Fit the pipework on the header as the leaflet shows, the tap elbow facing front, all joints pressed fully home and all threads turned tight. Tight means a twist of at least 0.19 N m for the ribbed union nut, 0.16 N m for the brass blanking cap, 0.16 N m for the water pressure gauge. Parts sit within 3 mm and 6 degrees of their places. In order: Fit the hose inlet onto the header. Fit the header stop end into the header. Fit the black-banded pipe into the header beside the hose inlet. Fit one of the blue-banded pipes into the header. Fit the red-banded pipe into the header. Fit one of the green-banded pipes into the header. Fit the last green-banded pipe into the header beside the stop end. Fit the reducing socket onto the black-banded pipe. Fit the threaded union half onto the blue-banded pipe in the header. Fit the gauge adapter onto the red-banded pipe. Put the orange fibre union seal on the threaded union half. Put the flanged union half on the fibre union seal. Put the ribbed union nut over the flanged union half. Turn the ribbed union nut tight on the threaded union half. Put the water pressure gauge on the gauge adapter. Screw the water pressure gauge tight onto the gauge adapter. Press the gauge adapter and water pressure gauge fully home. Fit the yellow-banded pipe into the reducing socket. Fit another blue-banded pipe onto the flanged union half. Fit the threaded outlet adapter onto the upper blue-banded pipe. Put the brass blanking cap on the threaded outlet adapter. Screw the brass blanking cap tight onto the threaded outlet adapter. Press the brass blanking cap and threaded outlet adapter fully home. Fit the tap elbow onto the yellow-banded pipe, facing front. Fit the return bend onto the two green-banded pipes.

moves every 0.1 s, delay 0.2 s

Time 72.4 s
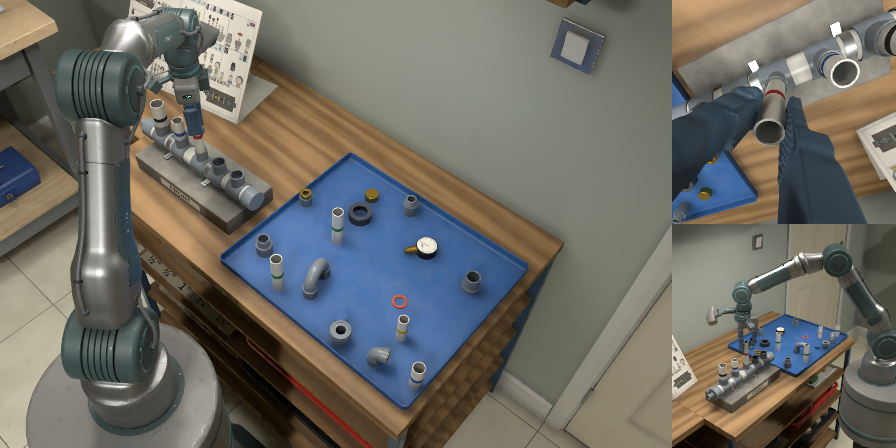C551 R426757524500600499484501599020e418656437

R500508497
hold
R500508497
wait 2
R500504498
R500500498500500500513
R500499499
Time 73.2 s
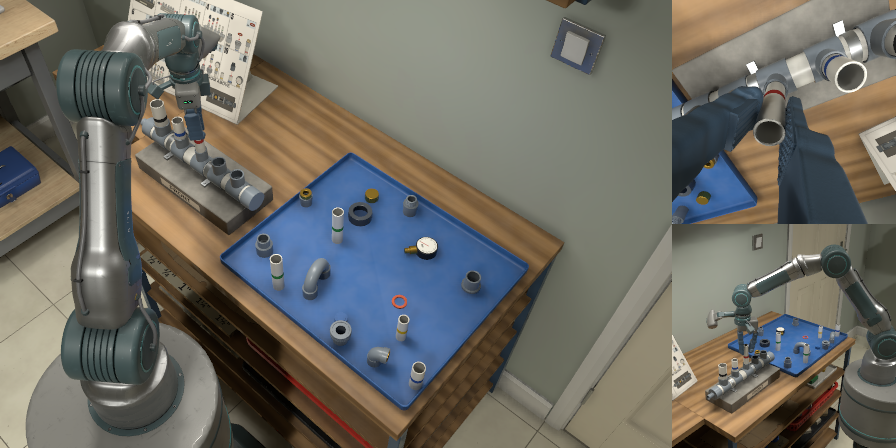C551 R426759524501600499484501599020e418656438

R500499500
hold
hold
hold
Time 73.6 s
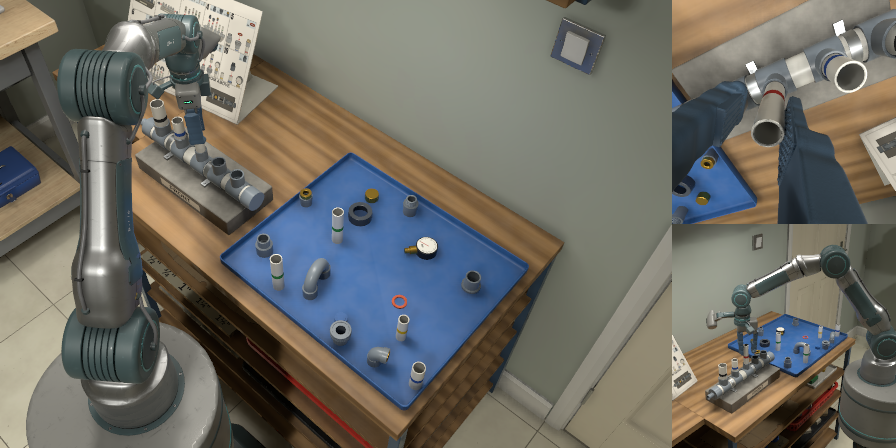C551 R426759525501600499484501599033e418657438

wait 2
R500489499
R500478499
R500460499
R502452498
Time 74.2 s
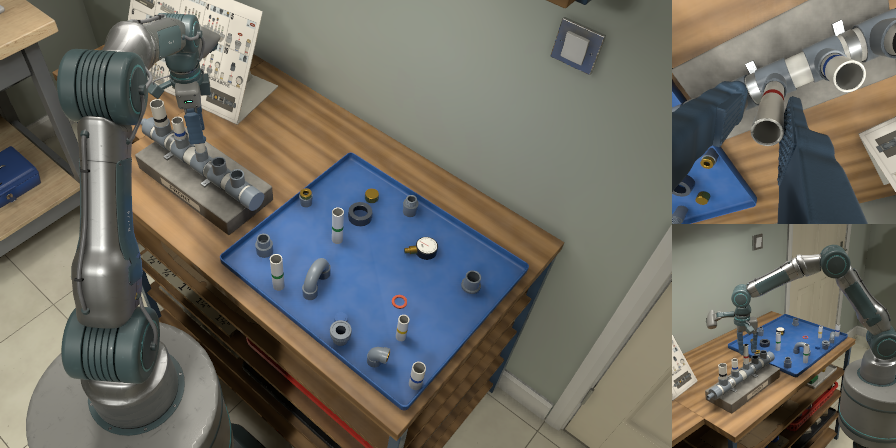C551 R426757525501600499484501599033e418656437

R515461491
R531482483500501500500
R545503476500502500500
R549514473500502500503
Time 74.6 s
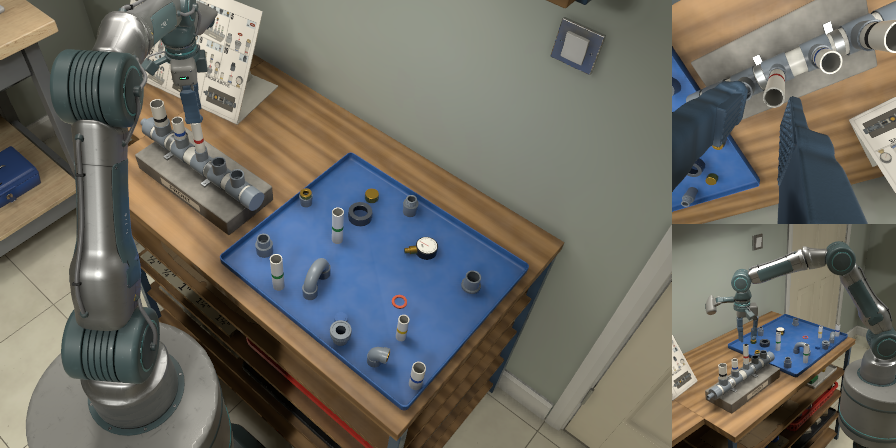C551 R429742523501600499484501599033e419652431

R550519472500502500500
R549519472500502500500
R550519472500502499500
R550519472500502499500
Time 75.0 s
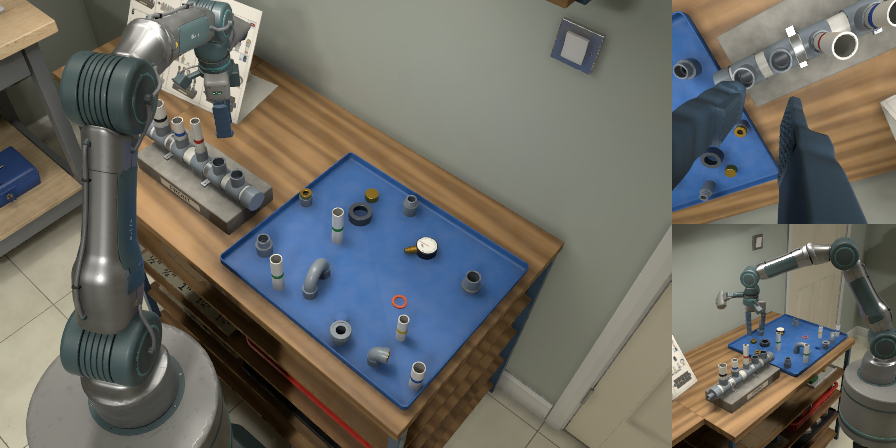C551 R449747513500600500487500599036e426650426

R550519472499502499500
R550519472499502499500
R549519472500502499503
R549519472500502499500
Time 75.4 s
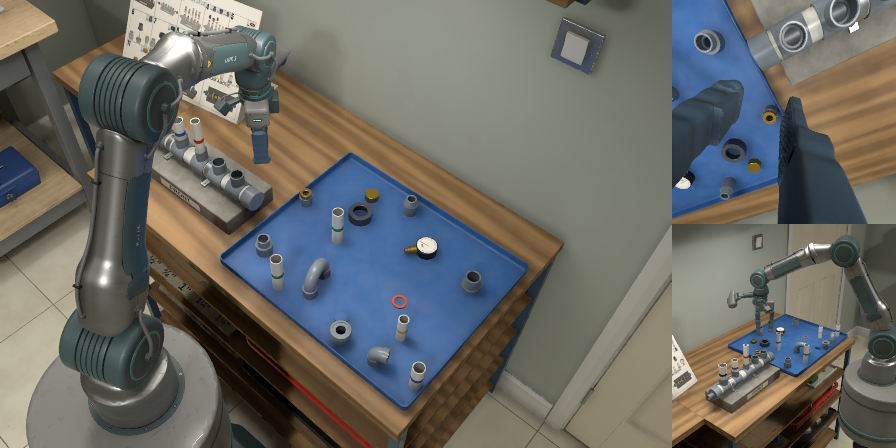C551 R468755503500600499490501599036e434651424

R549519472500502499500
R550519473500502499500
R549519473500502500500
R546519475
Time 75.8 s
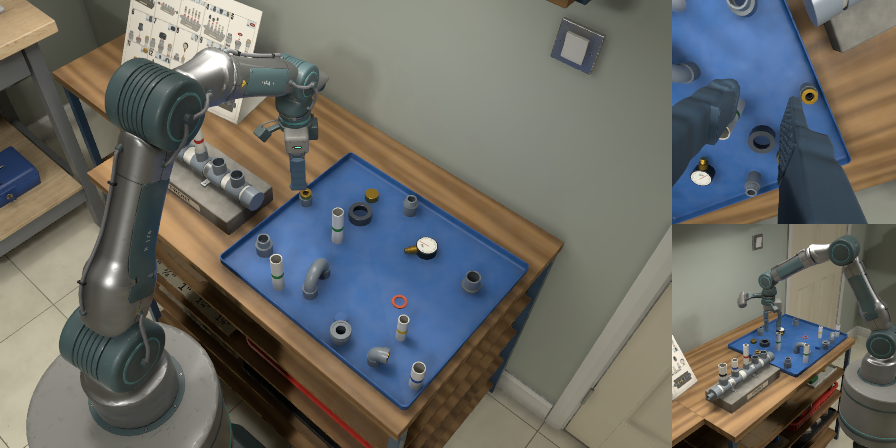C551 R488764492500600499492501600039e444653423

R533518481500501499500
R518517489
R506510496
R501503499
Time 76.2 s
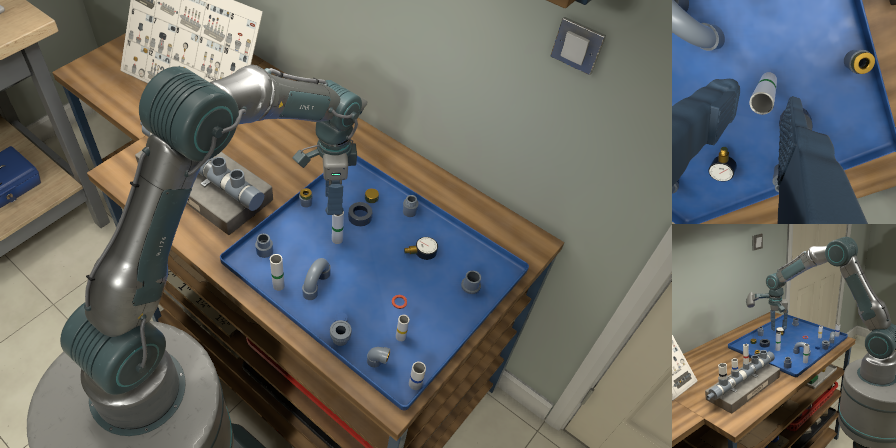C551 R504772484499600500494500600039e452656423

hold
hold
hold
hold
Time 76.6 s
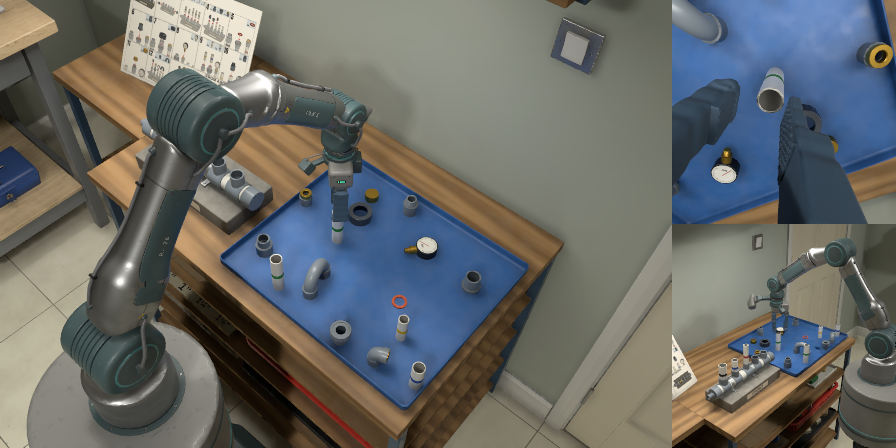C551 R505774483500600499494501600039e452657424

hold
R498499500
hold
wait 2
R500505500
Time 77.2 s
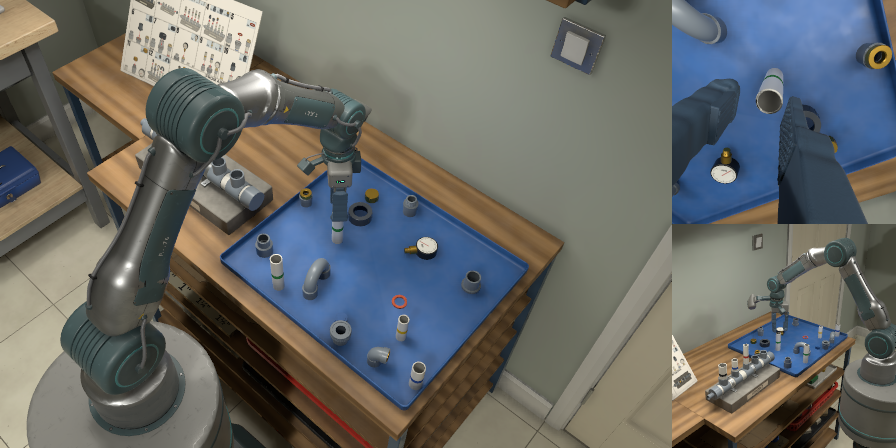C551 R505774483500600499494501600039e452657424

R499512499
R499521499
R499525498
R499523498
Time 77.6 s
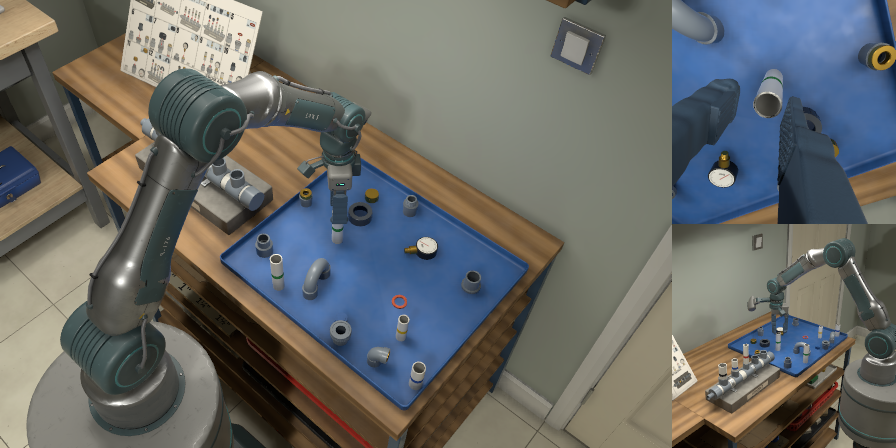C551 R505778483500600499494501600039e454658425

R499516497500501500500
R499507498
hold
hold
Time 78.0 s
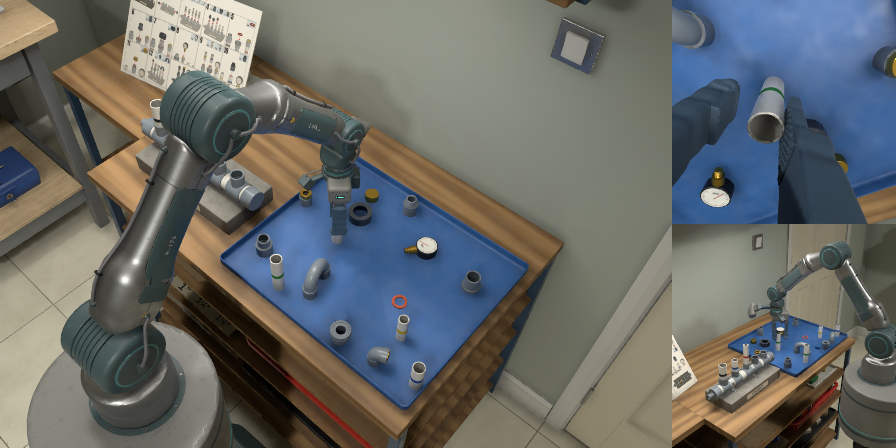C551 R505786483500600499495501600039e456661428

R500499499500500500461
hold
hold
R499498500
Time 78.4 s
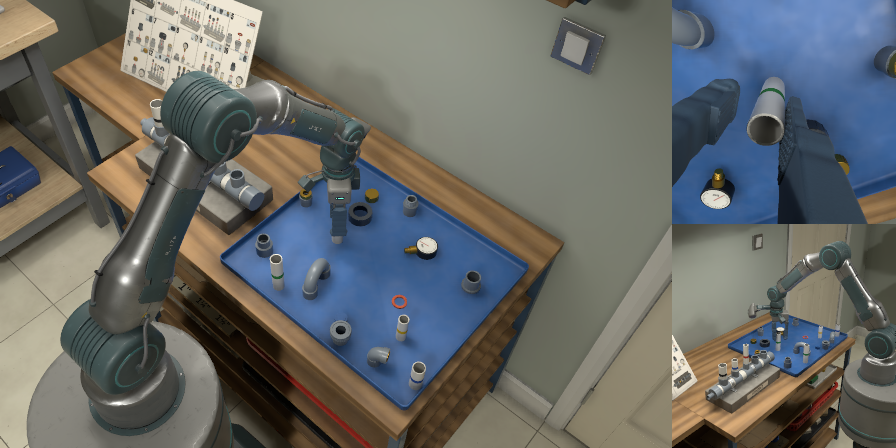C551 R505786483500600499495501600029e456661428

hold
hold
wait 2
R498490500
R494480502
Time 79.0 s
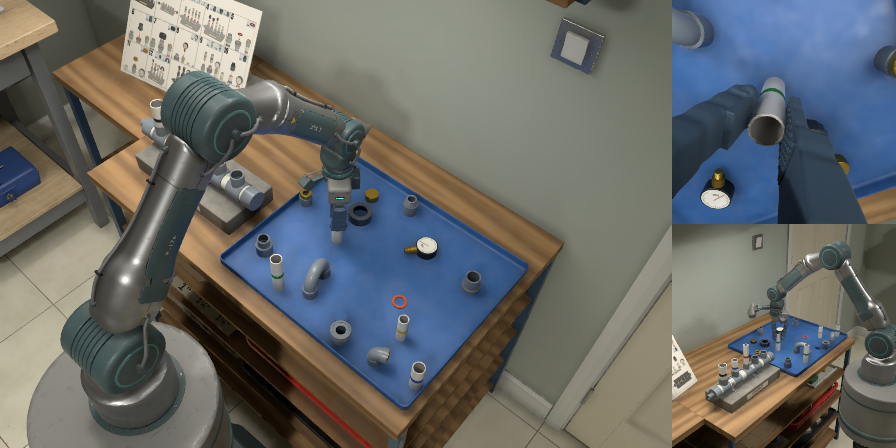C551 R505786483500600499495501600024e456661428

R481470508500503499500
R467467515500506500500
R456467521500508500500
R452470523500508501500
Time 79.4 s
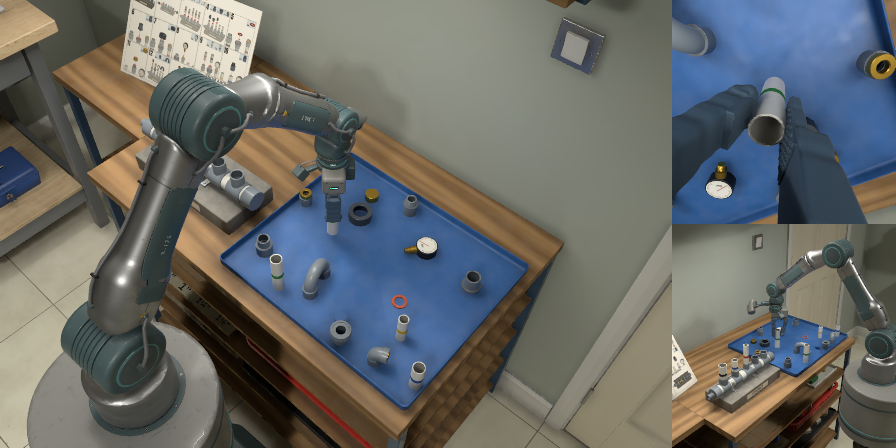C551 R498776486501600499499501600024e449656425

R451472523500508501500
R451472522500508501500
R451471522500509500500
R451471523500509500500
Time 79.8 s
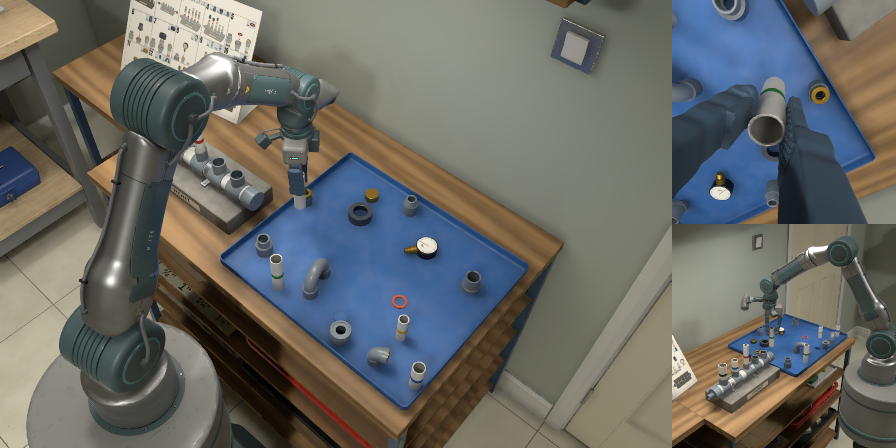C551 R479765495501600499511501599024e438652424

R452471523500509501500
R452471523500508501500
R452471523500508501500
R452473522501508501500
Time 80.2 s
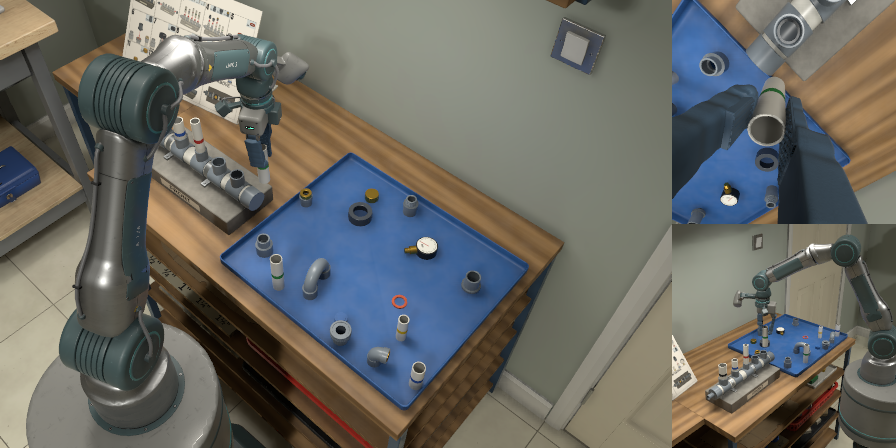C551 R460753504501600499523501597024e429649424

R454484521501508501500
R458496519500507500500
R472510513500505500500
R488516505
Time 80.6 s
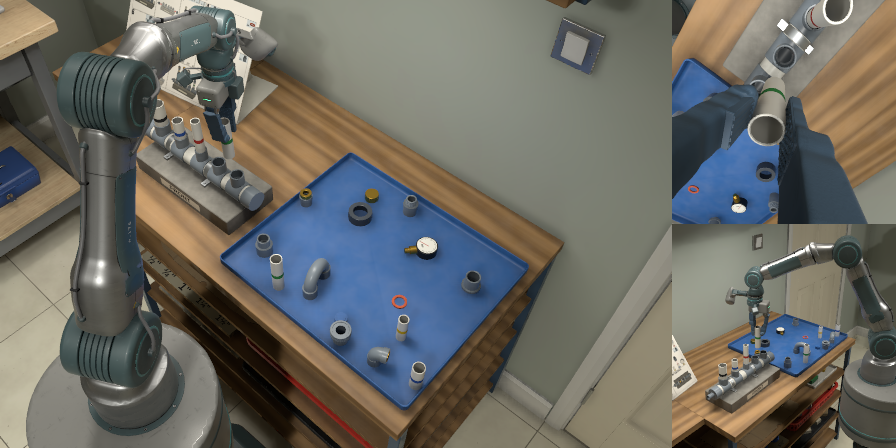C551 R442747513501600499534501594024e422650427

R499513499
hold
hold
hold
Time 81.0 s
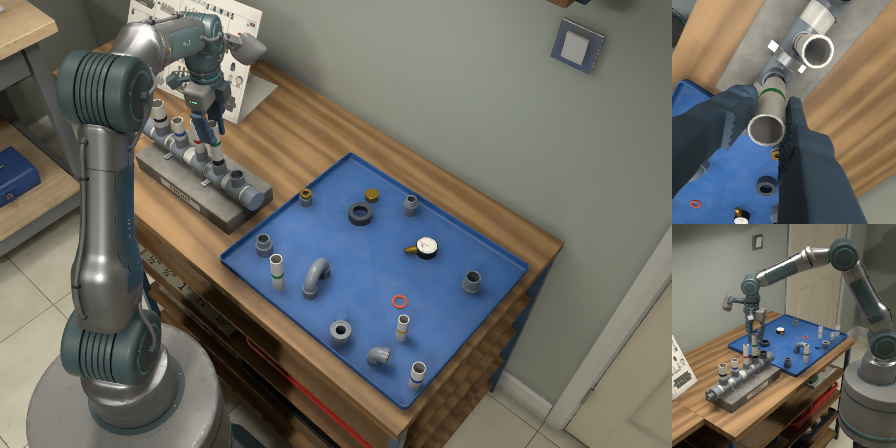C551 R439752515501600499536501593024e422651429

hold
hold
R501498498
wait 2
R500499498
hold
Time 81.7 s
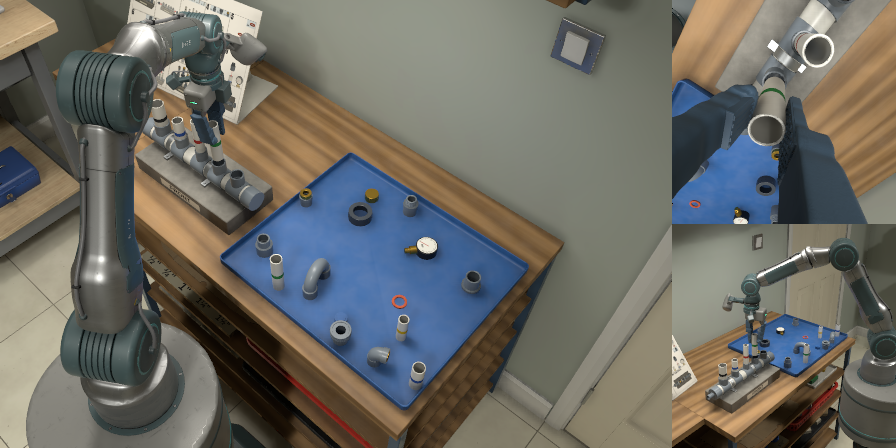C551 R439752515501600499536501593024e422651429

hold
R500503498
R500508498500500501500
R500512499
R500512499
R500513498
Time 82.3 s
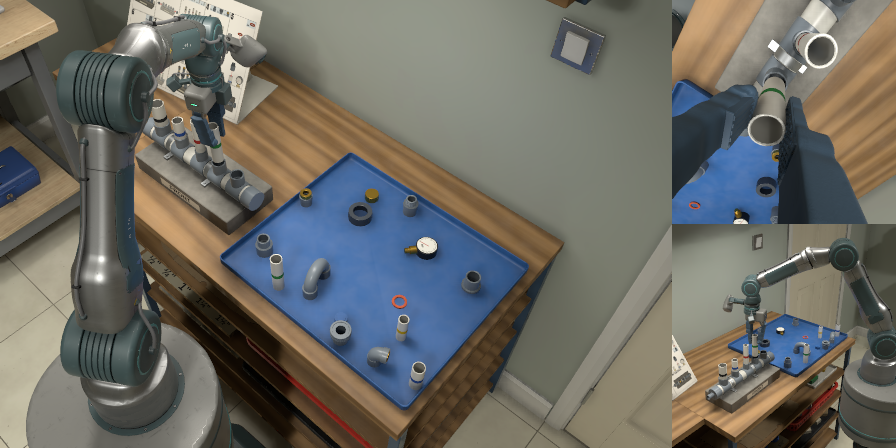C551 R439754515500600499535501593024e422652430

R500515498
R500514498
R500512498
R500508498
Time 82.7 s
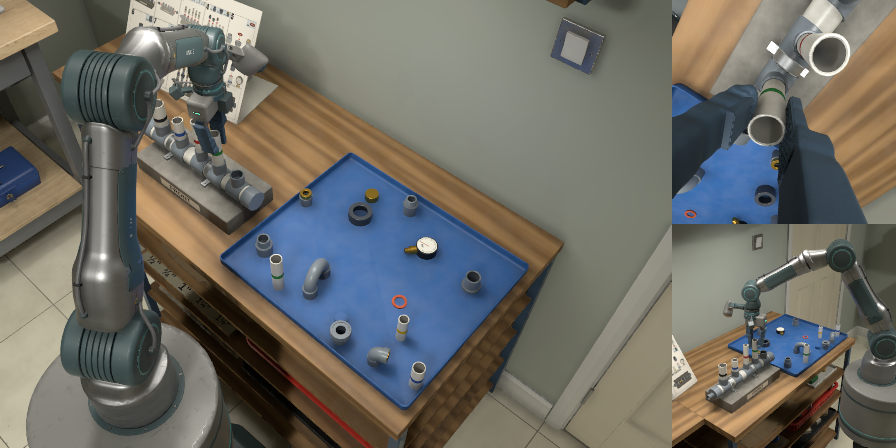C551 R439760515500600499536501593024e423653432

R500508498
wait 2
R500504498
R500500499500500500513
hold
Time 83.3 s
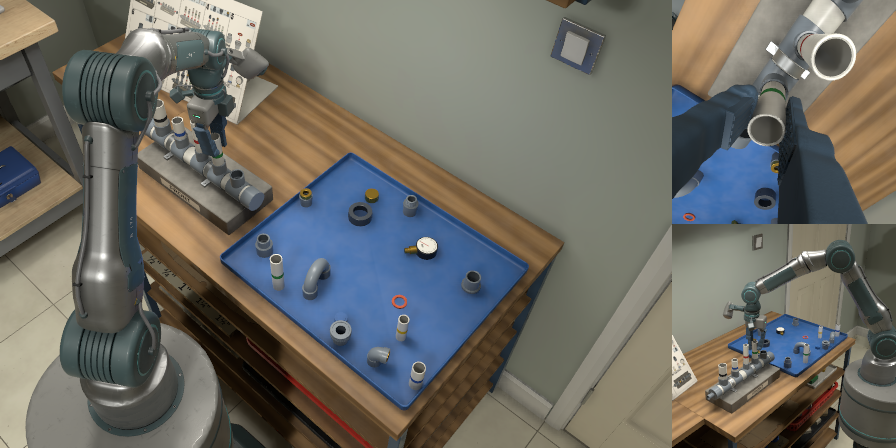C551 R439761515500600499536501593024e423653432

R501500500
R501499500
hold
hold
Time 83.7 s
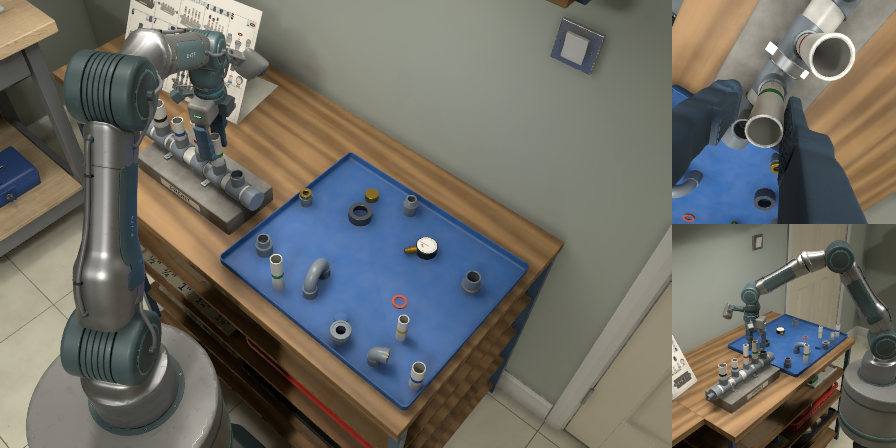C551 R439761515500600499536501593037e423653433

hold
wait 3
R500491499
R500480499
R500464499
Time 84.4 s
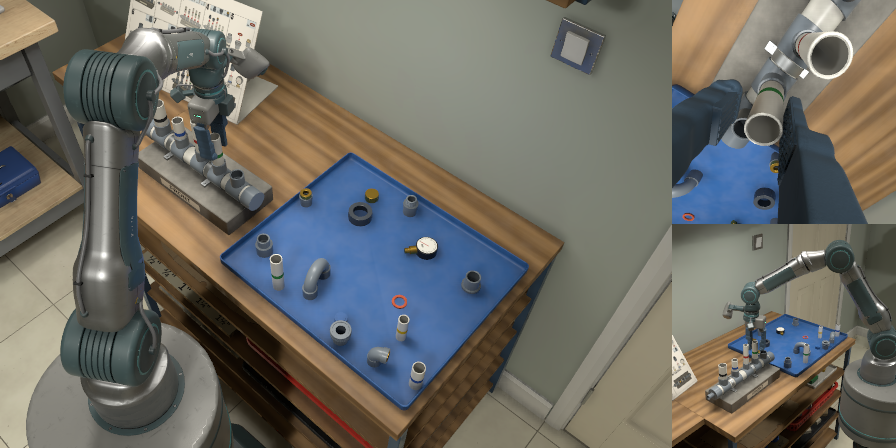C551 R439760515500600499536501593037e423653432

R502457497
R509469483500501500500
R518489468
R524507456500502500500
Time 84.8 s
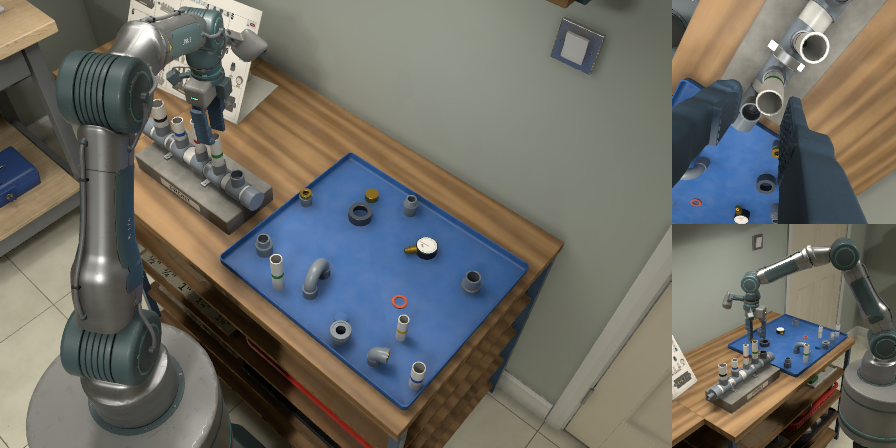C551 R440746514500600499536501593037e422649426

R525515454500502500500
R525519452500502500500
R526519452499502500500
R526518452499503499500
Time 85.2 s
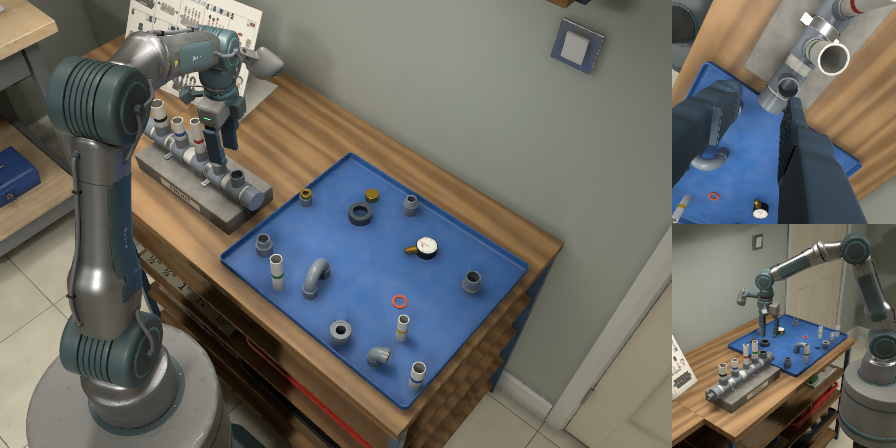C551 R450752496500600500538501592037e424645415

R526518453
R525518453500502499500
R525518452500502500503
R525518452500502500500
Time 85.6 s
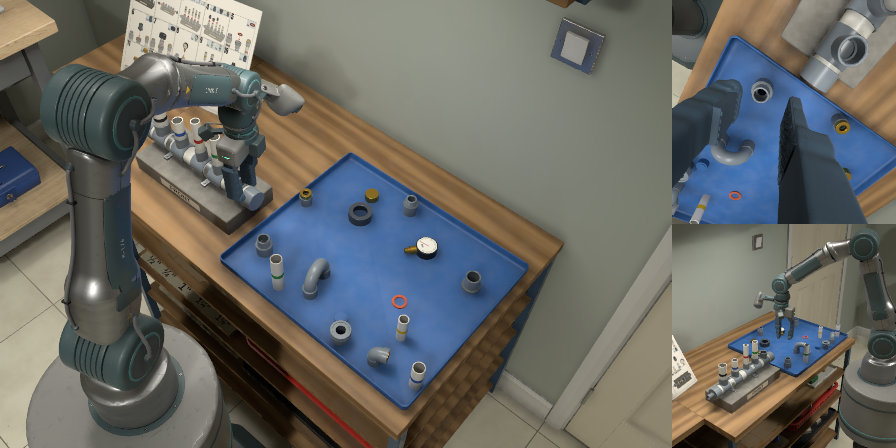C551 R460760478500600499541501591037e426642407

R525518453499502499500
R525518454499502499500
R523518458499502499500
R517517469
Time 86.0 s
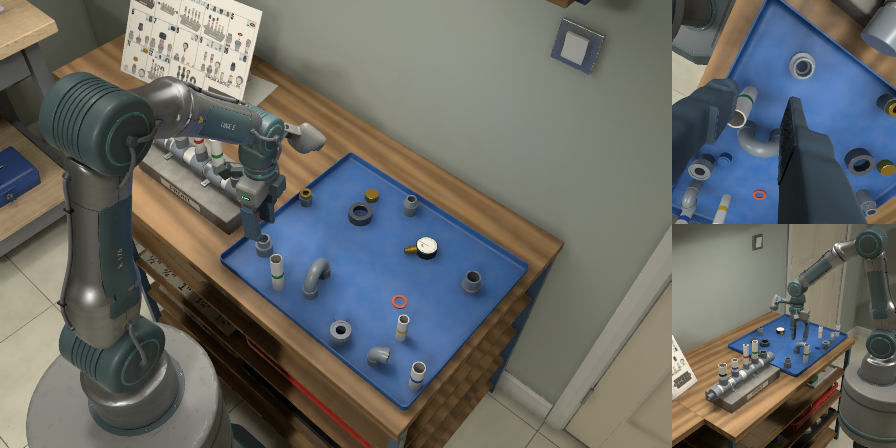C551 R470767459499600500544501590040e428641401

R509515483499501499500
R503510494
hold
hold
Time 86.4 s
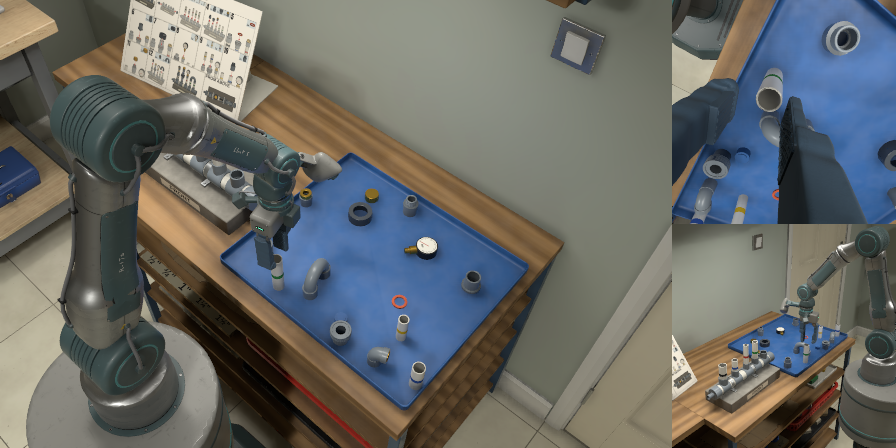C551 R475774451499600499545501589040e432641401

hold
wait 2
R499499500
hold
R499499500
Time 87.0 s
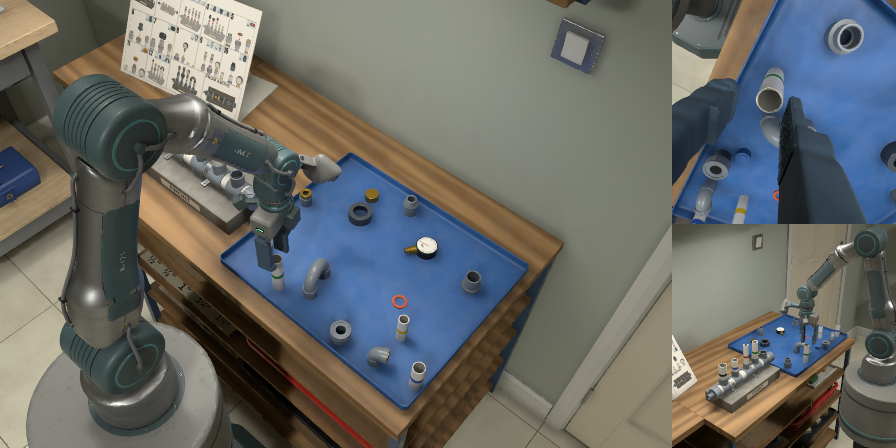C551 R475774451500600499545501589040e432641401

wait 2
R499505499
R499512499
R499521499
R499525499
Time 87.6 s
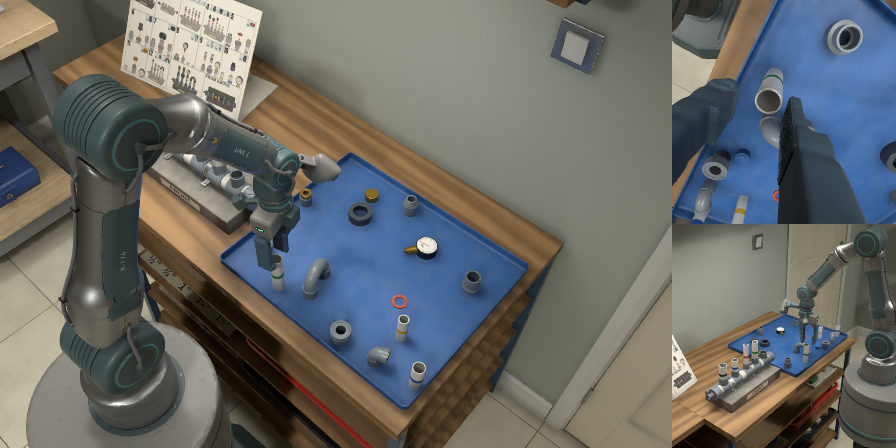C551 R475775451500600499545501589040e433642402

R498522498
R498516498
R499507498
R500502499
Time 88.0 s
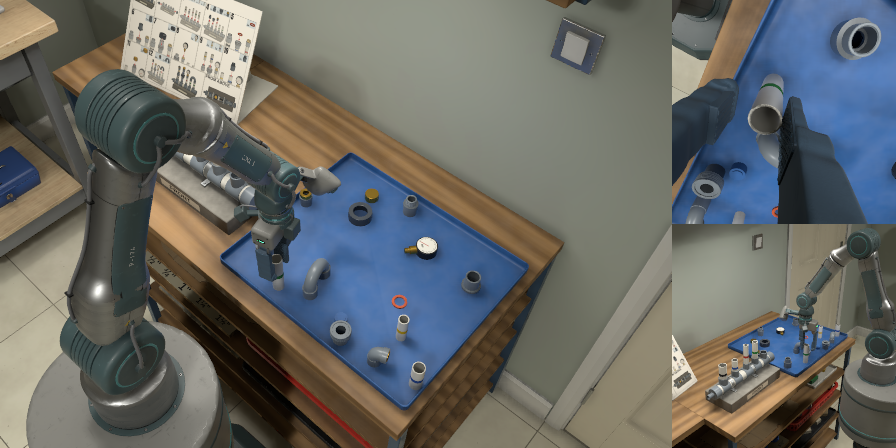C551 R474784451500600499545501589040e437644408

hold
R499499499500500500460
hold
hold
